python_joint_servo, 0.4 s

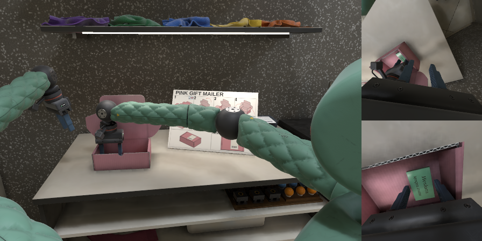R joints 97 -2 -93 52 -83 91 -106, 943 197 25, 0 0 -100, 35 94 0, 63. L joints 104 42 -89 67 106 -92 -37, 970 349 180, 9 -25 -96, 91 42 -3, 40. Torso joints 462. Base. Camera -30 325 505, 86 -41 -32, -43 -90 0
right.servo_j([1.685, -0.031, -1.631, 0.909, -1.445, 1.581, -1.846])
right.gripper.move(0.063)
left.servo_j([1.812, 0.734, -1.552, 1.177, 1.849, -1.598, -0.652])
left.gripper.move(0.040)
torso.move(0.462)
base.move(0.000, 0.000, 0.000)

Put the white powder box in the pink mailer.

right.servo_j([1.757, -0.002, -1.594, 0.944, -1.409, 1.651, -1.798])
